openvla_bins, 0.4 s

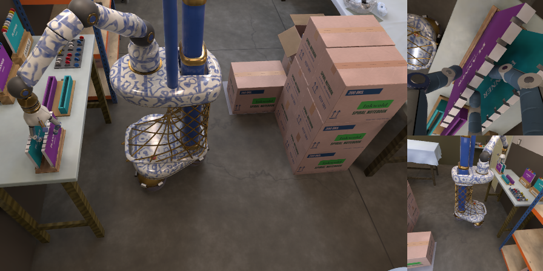R -618 -12 1237, -5 58 81, -99 7 -12, 41, tips 0 -29 147, 25 14 147, -24 14 147. Base. Camera 1915, 6 -59 -80

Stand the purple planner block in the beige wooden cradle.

128 130 131 128 128 128 68 128 131 128 126 127 128 130 127 128 128 128 128
